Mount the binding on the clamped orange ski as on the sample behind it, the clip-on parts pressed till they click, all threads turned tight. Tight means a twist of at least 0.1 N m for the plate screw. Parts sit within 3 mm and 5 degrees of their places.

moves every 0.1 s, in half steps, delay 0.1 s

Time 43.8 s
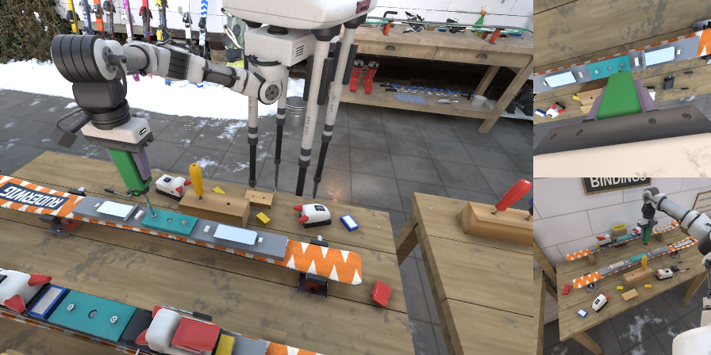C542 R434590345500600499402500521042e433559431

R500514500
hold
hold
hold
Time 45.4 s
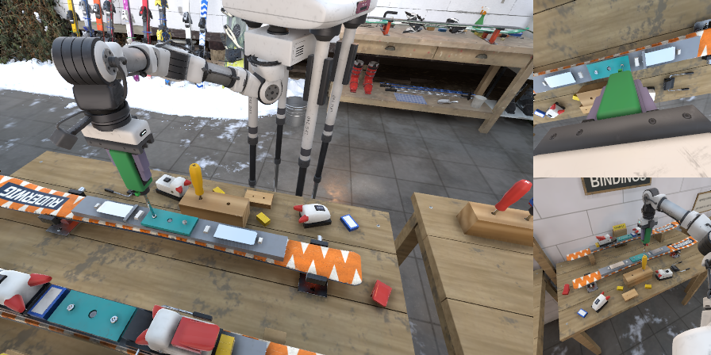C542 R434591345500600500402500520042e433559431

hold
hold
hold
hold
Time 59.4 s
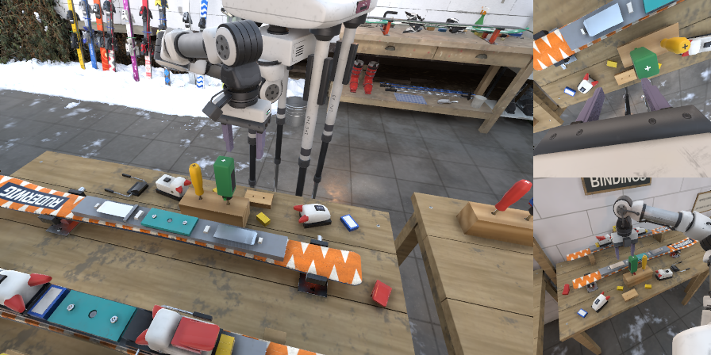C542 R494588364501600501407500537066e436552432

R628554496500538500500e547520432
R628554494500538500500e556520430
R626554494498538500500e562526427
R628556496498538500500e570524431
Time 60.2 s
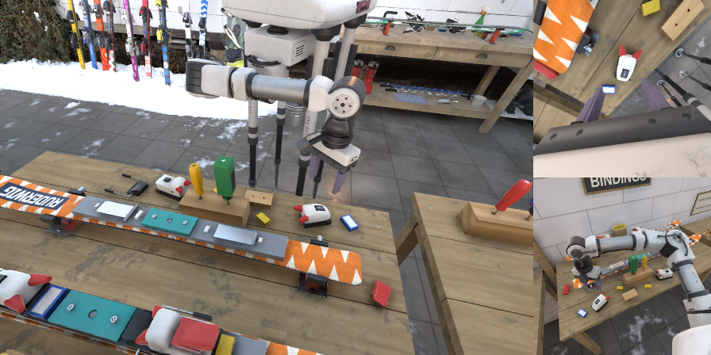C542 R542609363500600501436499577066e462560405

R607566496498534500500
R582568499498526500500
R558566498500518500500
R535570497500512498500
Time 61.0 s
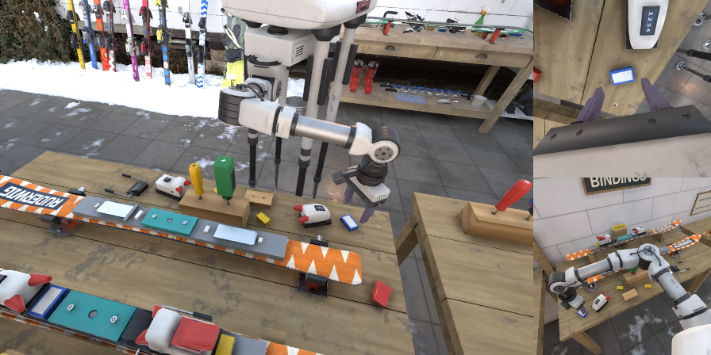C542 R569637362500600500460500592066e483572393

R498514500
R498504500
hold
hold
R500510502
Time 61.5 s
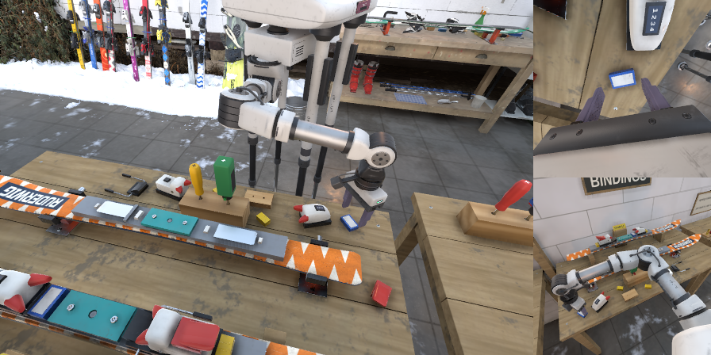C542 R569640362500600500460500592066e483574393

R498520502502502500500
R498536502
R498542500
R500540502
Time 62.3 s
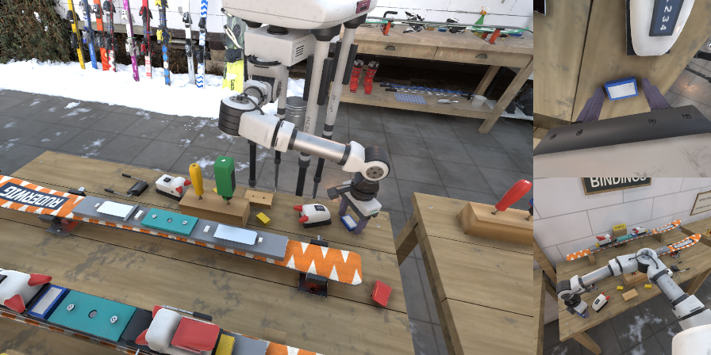C542 R568649362500600501461499592066e483579392

R500500500500500500460
R500500500500500500460
R500500500500500500490
R500500500500500500490
R500500500500500500490
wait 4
R500486500
R500464500
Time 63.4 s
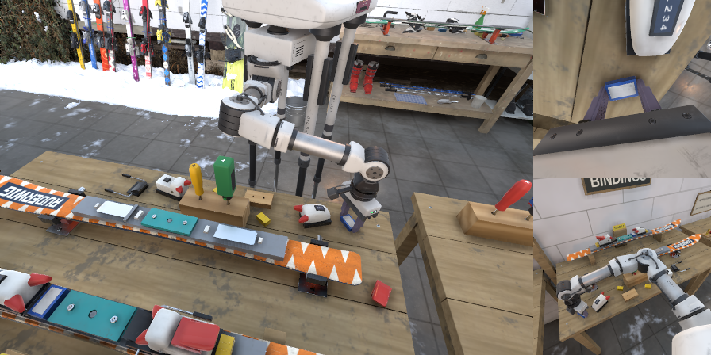C542 R568649362500600501460499592049e483579392

R498428500
R492400498
R475382491500504500500
R452384484500506500500
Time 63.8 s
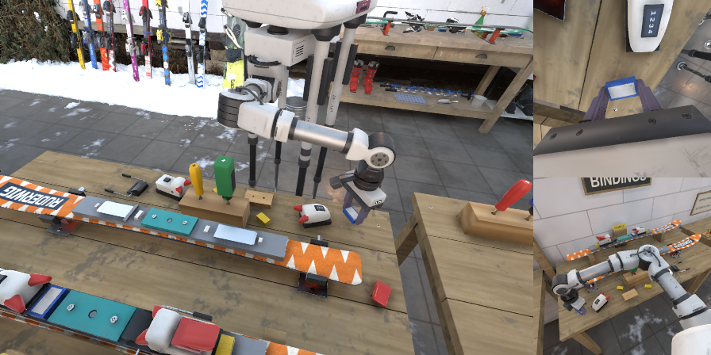C542 R568637362500600500460500592049e483573393

R420404473500510500500e447462528
R395434466500512500500e432476531
R376464458502516500500e424490533
R370482457502516500500e424500533
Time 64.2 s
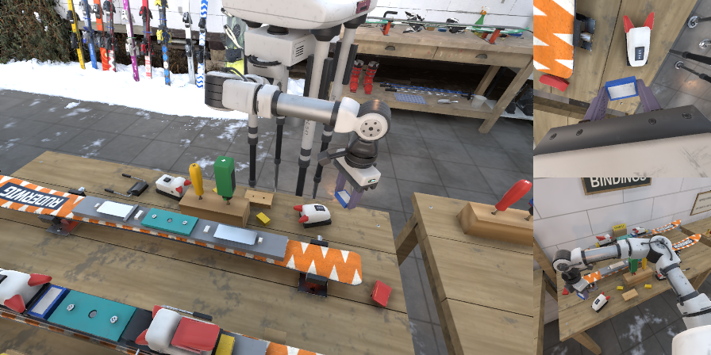C542 R554617357500600500466500594049e473564399

R368492456500516500500
R368494458500516502500
R365494464500516502500
R364494467500516502500
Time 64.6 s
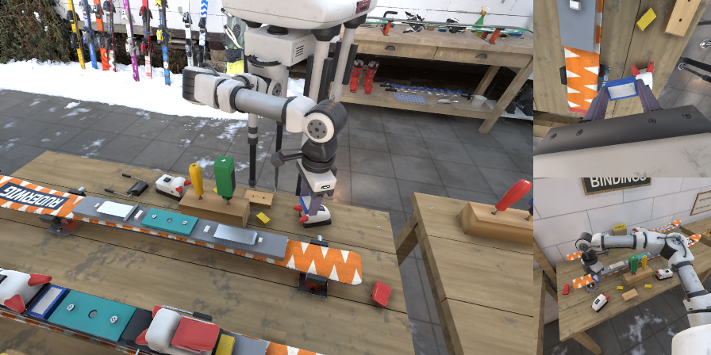C542 R528615348501600501477500597049e458564406

R363494473500518500500
R363494480500518500500
R362494487500518500500
R362492494500516502500
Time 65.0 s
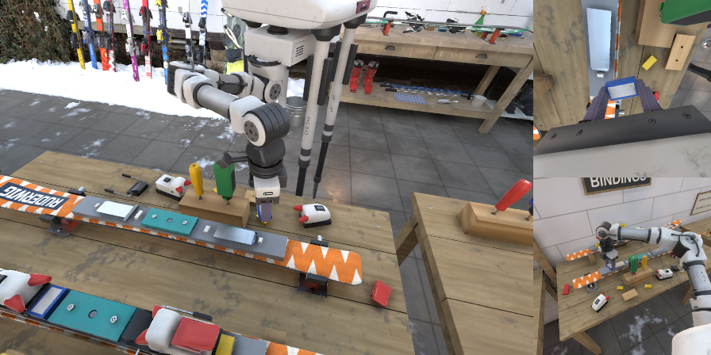C542 R504614342501600501487499599049e446565414

R361492500500516502500
R362492506500516502500
R361494512500516500500
R362494516500516500500e460512547
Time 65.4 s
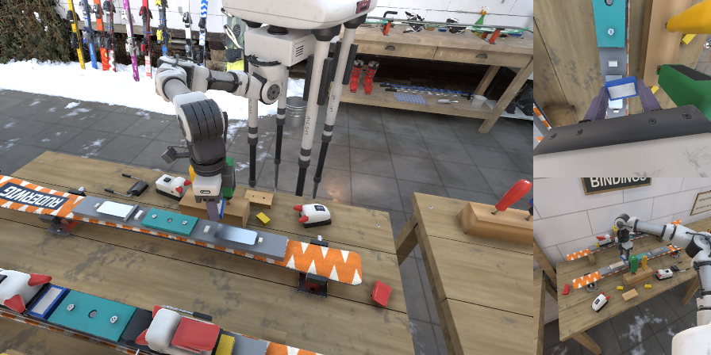C542 R476612341500600500499500600049e436565423

R363494520500516500500
R365496521500516502500
R371502520500516502500
R384512519500514500500
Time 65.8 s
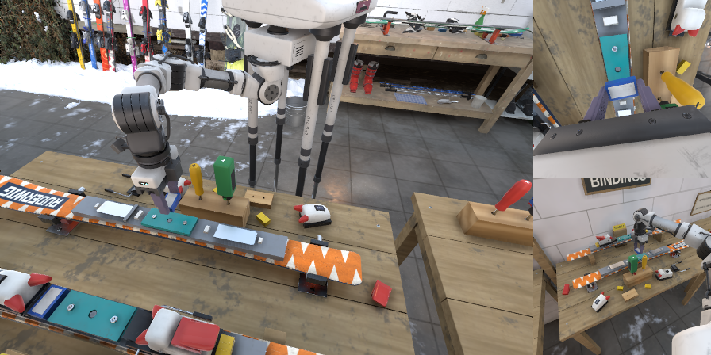C542 R445611344500600500511500599049e429567432

R407530515500510500500
R432542510500508502500
R464546505
R485542503500502500500
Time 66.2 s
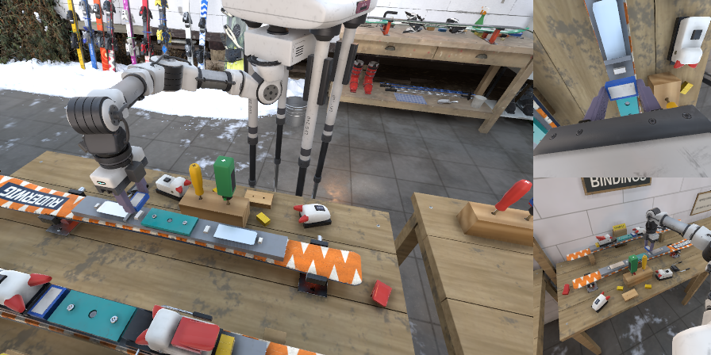C542 R425616347500600500519500598049e425570437

R496528499
R500514500
hold
R502502500
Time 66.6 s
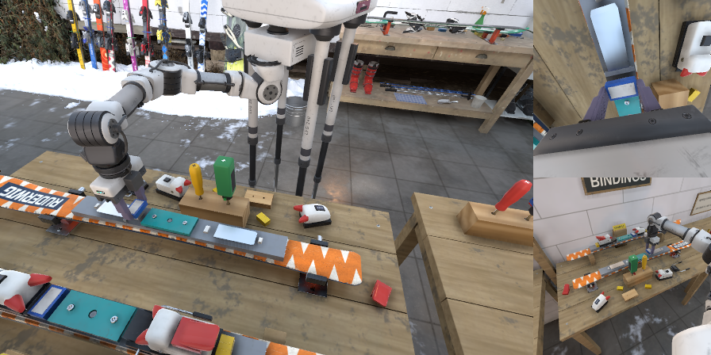C542 R423622347500600500520500598049e424573437

hold
hold
hold
R498508500
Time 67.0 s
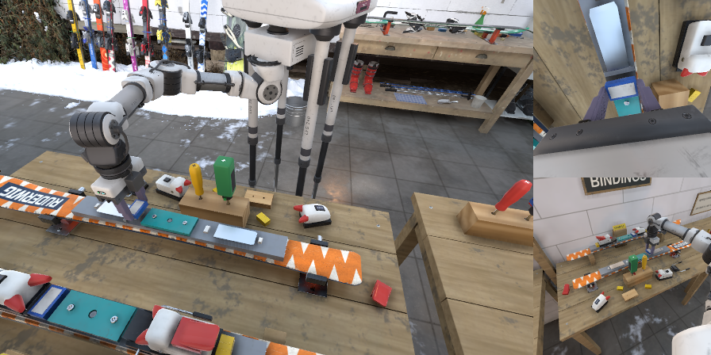C542 R423622347500600500520500598049e424573437

R498516500500500502500
R498520500
R498516500
R498516500
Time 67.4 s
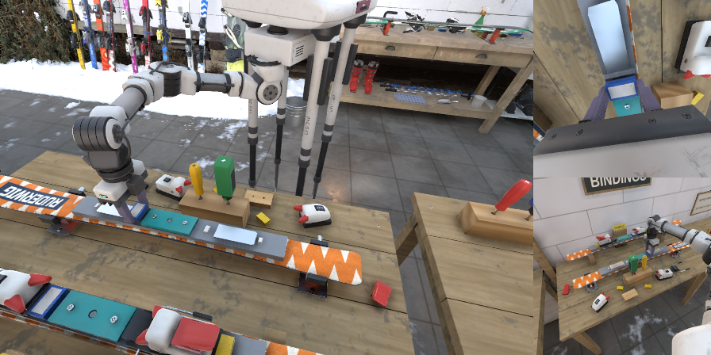C542 R423625347500600500520500598049e423574437

R500516500
hold
R500504500
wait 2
R500514500
R500524500
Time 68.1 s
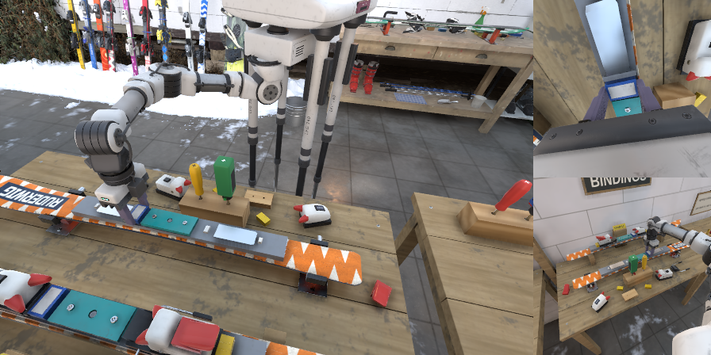C542 R423627347500600500520500598049e423575437

R500532500
R500540500
R500542500
hold
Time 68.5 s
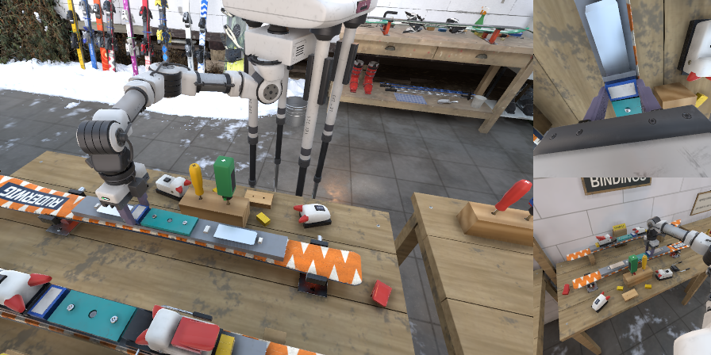C542 R423627347499600499520502598049e423575438

hold
R500526500
R500514498
R500504498
R500496498
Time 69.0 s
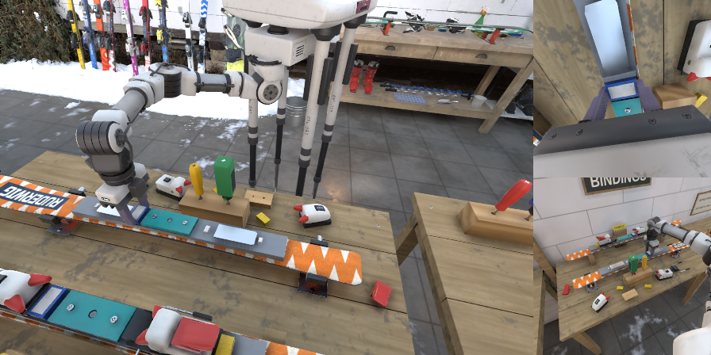C542 R423627347499600499520501598049e423575438

R500494500
hold
hold
R500494498502500500513
hold
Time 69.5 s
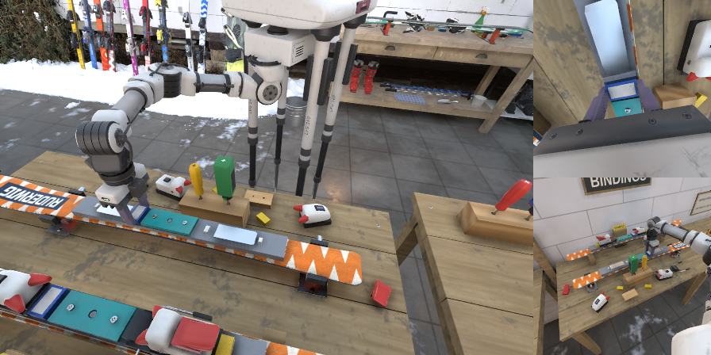C542 R423627347499600499520501598049e423575438

hold
hold
hold
hold
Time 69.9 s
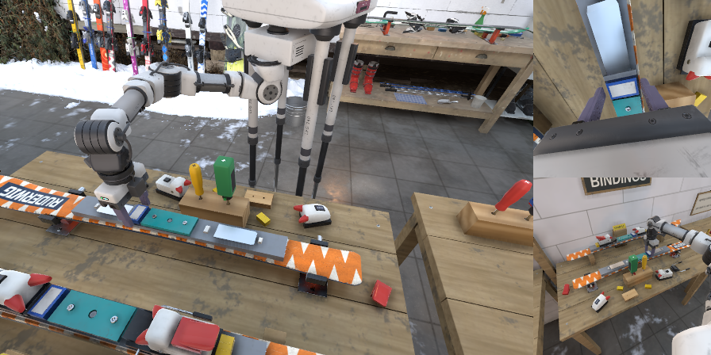C542 R423626347499600500520500598062e423574437

hold
hold
R500486500
R504472499500500500510
R520466494500498500500
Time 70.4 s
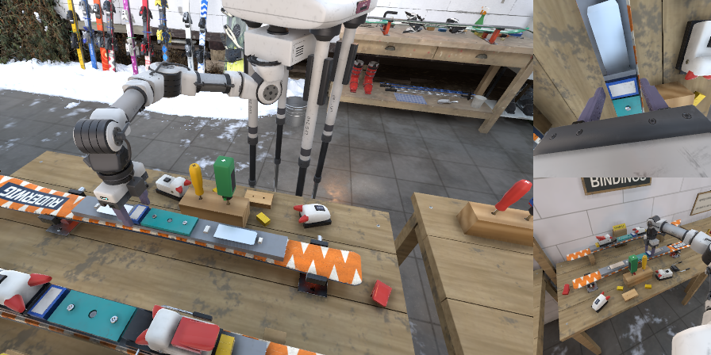C542 R423626347499600500520500598062e424574437

R540474484500496500500
R572486468500492500500
R599496457500490500500
R619500449500488500500
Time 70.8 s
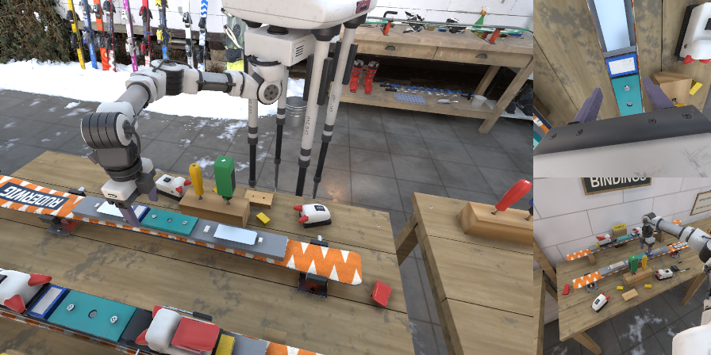C542 R433620343499600500517500599072e426571434

R625502448500488500500
R629502449500488498500
R630502456500488498500
R632502466500488500500
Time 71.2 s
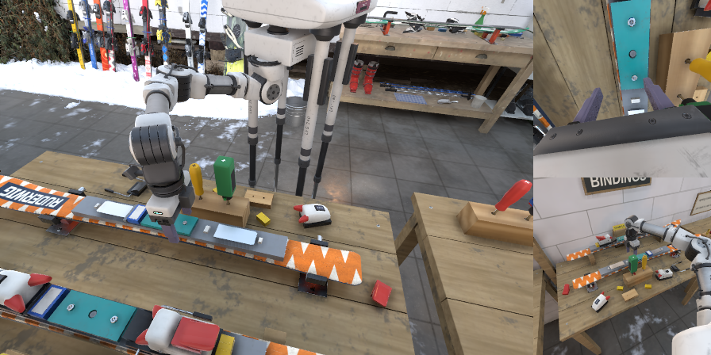C542 R458621333500600500508500600072e435571422

R633500479498488500500
R636500496498486500500
R634500512500486498500e535502470
R630502531500486500500
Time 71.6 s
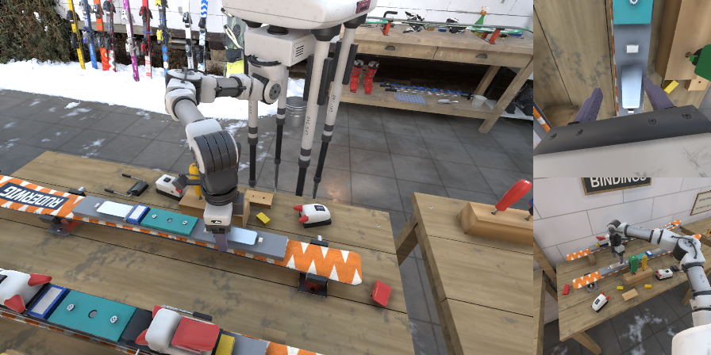C542 R485621330499600500499500600072e445570413

R625502547500486500500
R621500564500486500500
R615500575500486498500
R610502580500488498500
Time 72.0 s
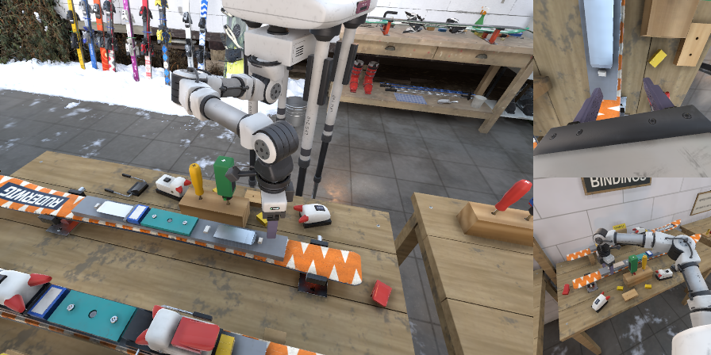C542 R507621339499600500491500600072e450569409

R608504582500488498500
R600510578500488498500e521498486
R589520572500490498500e524508481
R568536555502492498500e523514480
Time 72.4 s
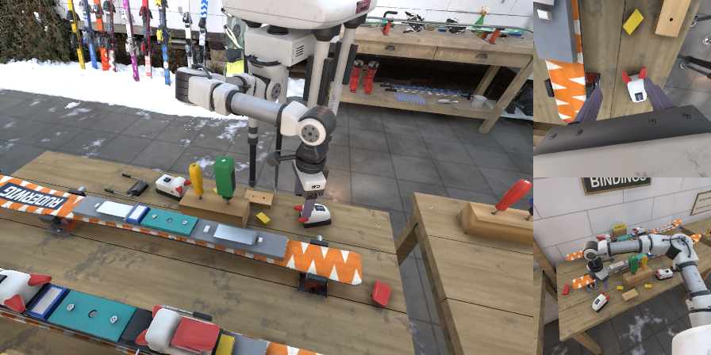C542 R531622358500600499481501598072e454566407

R551546539
R527548520500498500500
R512540509500498500500
R502528502
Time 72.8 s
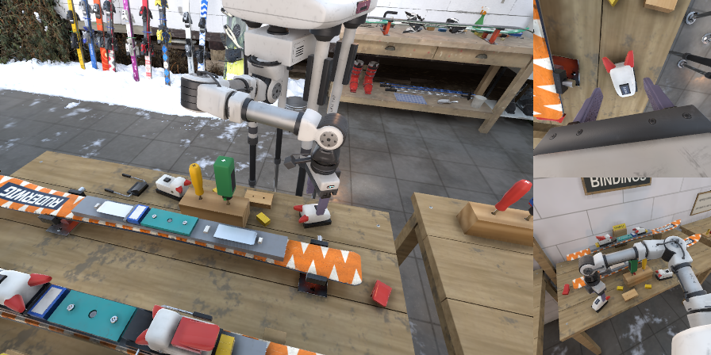C542 R539631365500600500478500598072e457569404

R500514500
hold
hold
R498514500
R496532501
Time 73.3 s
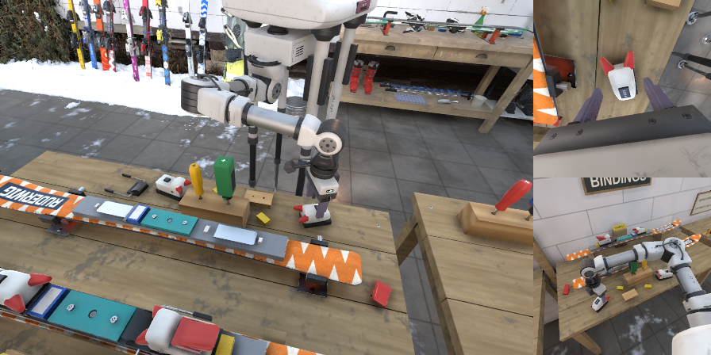C542 R540634365500600500478500598072e457571403

R496556501
R498570500
R500564500
R500546500498500500460
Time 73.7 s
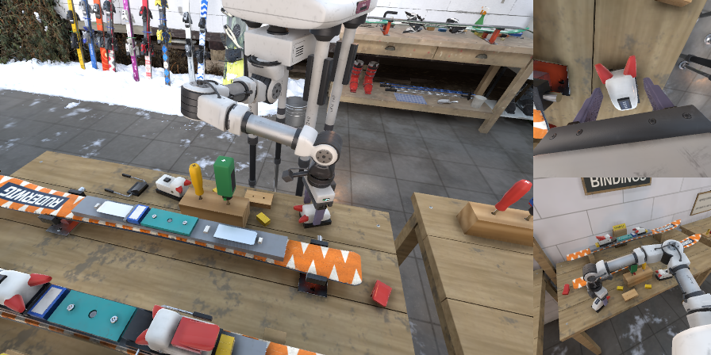C542 R539643365500600500478500598072e457575403

R500526500498500500460
R500514500500500500460
R500504500500500500460
R500502500500500500460
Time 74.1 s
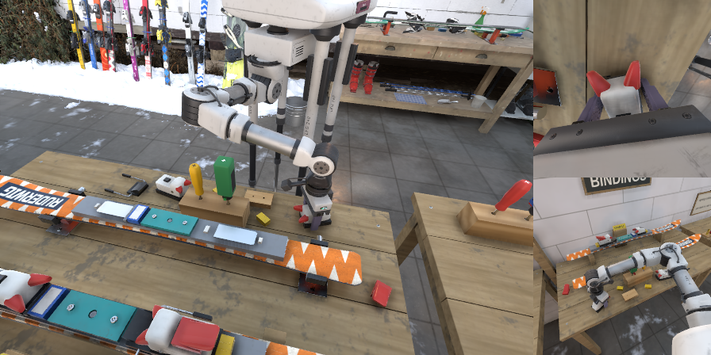C542 R539650365500600500478500598056e457578402

R500502500500500500490
R500502500500500500490
R500502500500500500490
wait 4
R500486500
R500466500
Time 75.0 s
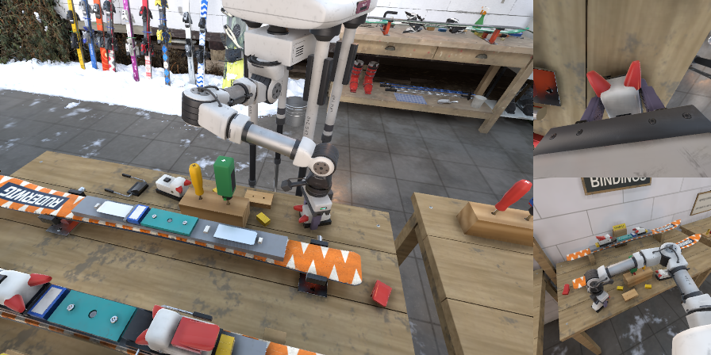C542 R539650365500600500478500598055e457578402

R498432498
R493404496500496500500
R474388486500488500500e488458520
R454392476500476500500e479468524
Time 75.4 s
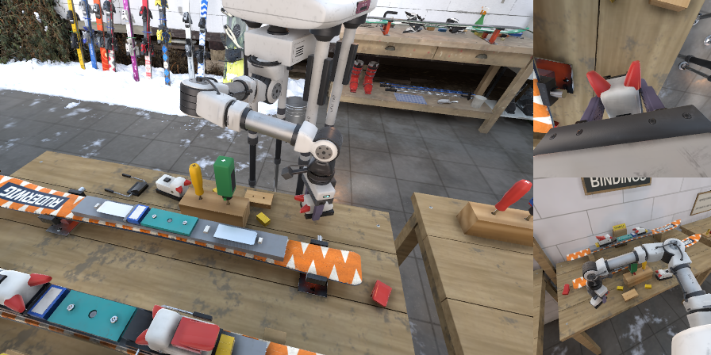C542 R538636365500600500476500597055e456572404

R426420462500462500500
R404448451500450500500
R388474442500442500500
R382490439500438500500
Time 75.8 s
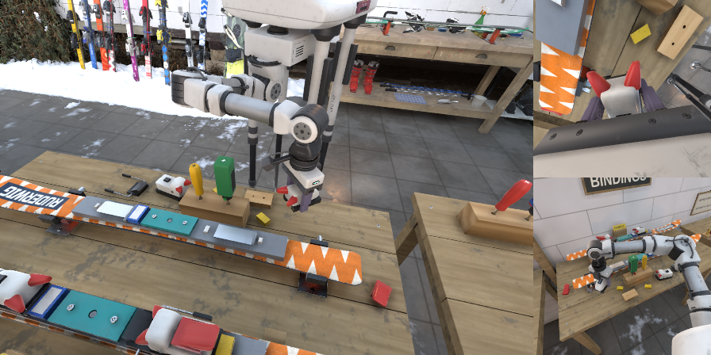C542 R525622358500600500454500589055e450569409

R380496438500438500500
R380496438500438502500
R380494438500436502500
R378496440500434502500
